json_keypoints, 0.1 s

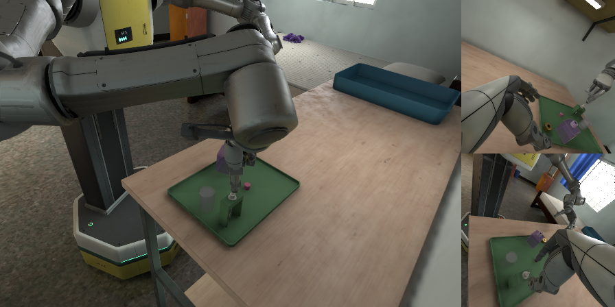R 600 -349 133, 0 1 -100, -32 95 1, 24, tips 14 22 134, 16 78 136, 7 47 80, -11 43 72. L 555 -11 126, -11 -88 -47, -99 12 1, 83, tips 11 -2 134, 25 -100 135, 6 -101 135, -11 -102 131. Camera 702 -731 478, -23 77 -59, 94 34 8
{"right": {"points": [600.0, -349.9, 252.7, 607.3, -369.9, 132.6, 593.5, -328.4, 132.8], "thumb": [14.0, 22.4, 133.9], "index": [16.3, 77.7, 135.8], "middle": [6.8, 46.9, 80.0], "ring": [-11.0, 43.3, 71.5]}, "left": {"points": [568.1, 94.1, 182.9, 504.4, -5.1, 126.7, 606.5, -17.0, 126.0], "thumb": [10.6, -1.7, 134.0], "index": [24.8, -100.4, 135.3], "middle": [6.4, -101.1, 135.3], "ring": [-11.3, -101.6, 131.2]}}

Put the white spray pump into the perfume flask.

{"right": {"points": [601.6, -348.0, 240.1, 609.7, -364.0, 120.0, 593.3, -331.0, 120.2], "thumb": [14.2, 28.9, 132.9], "index": [16.8, 68.5, 133.7], "middle": [6.8, 47.0, 80.0], "ring": [-11.0, 43.3, 70.5]}, "left": {"points": [570.3, 101.5, 161.5, 505.5, -2.6, 116.3, 608.3, -15.1, 116.2], "thumb": [10.4, -1.6, 133.9], "index": [24.7, -100.5, 135.2], "middle": [6.4, -101.2, 135.3]}}
